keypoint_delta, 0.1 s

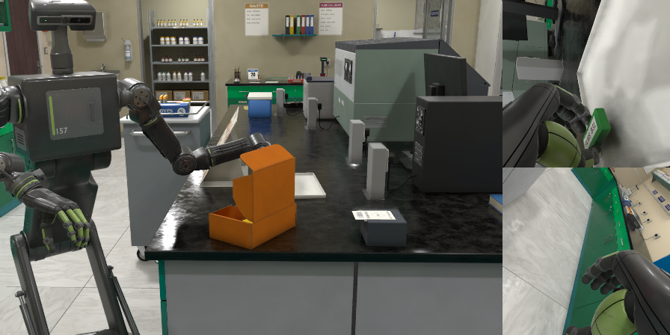R -416 458 1111, 17 95 -25, 98 -20 -9, 58, tips 14 10 124, 21 83 125, 4 83 125, -13 83 121, -27 85 109. L 104 564 2124, -10 76 64, -97 7 -24, 24, tips 15 -27 124, 21 -67 125, 4 -65 125, -12 -60 122, -28 -63 109. Base. Camera 600, 0 25 97, 100 1 0

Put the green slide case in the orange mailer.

R500500500504499499496501500t500500500i500500500m500500500r500500500l500500500 L504479479515498503486501496t501484496i500511497m500506498r500500500l500500500 B500500500
